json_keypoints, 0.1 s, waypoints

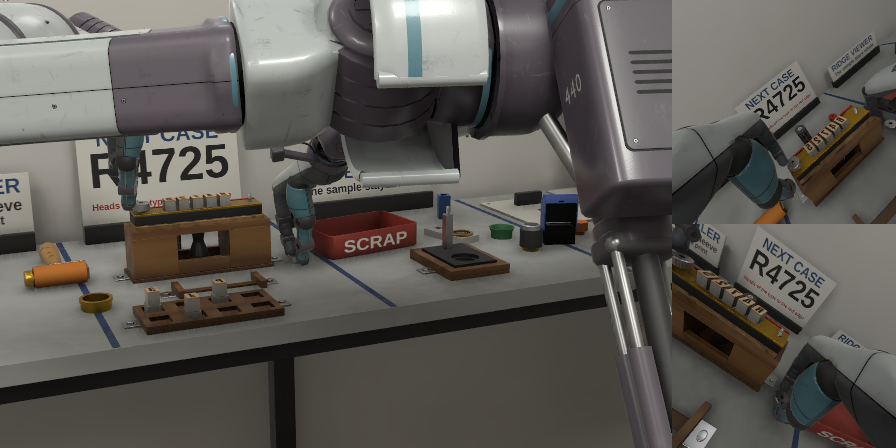R 669 226 822, 5 2 -100, 96 27 5, 10, tips 21 36 154, 23 78 155, 9 54 93. L 621 477 934, 7 -1 -100, -100 -1 -7, 11, tips 22 -35 153, 23 -81 155, 8 -54 93. Base. Camera -849 399 1240, 96 -15 -24, -16 -99 -1
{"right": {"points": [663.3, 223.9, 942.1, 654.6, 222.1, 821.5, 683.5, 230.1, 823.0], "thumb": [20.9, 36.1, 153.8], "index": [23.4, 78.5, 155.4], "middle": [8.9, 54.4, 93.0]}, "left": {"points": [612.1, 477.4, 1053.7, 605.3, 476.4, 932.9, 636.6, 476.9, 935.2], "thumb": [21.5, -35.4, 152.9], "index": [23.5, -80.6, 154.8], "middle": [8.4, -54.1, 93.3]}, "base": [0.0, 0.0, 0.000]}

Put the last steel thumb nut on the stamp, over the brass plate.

{"right": {"points": [664.7, 223.9, 939.6, 660.1, 222.9, 819.3, 679.4, 228.2, 820.2], "thumb": [21.9, 41.1, 151.8], "index": [24.4, 74.5, 153.4], "middle": [8.9, 54.4, 91.0]}, "left": {"points": [612.9, 477.3, 1053.0, 605.8, 476.9, 932.2, 637.4, 477.3, 934.5], "thumb": [21.8, -35.0, 152.7], "index": [23.4, -80.7, 155.4], "middle": [8.1, -54.5, 93.2]}, "base": [-0.4, -0.3, 0.000]}
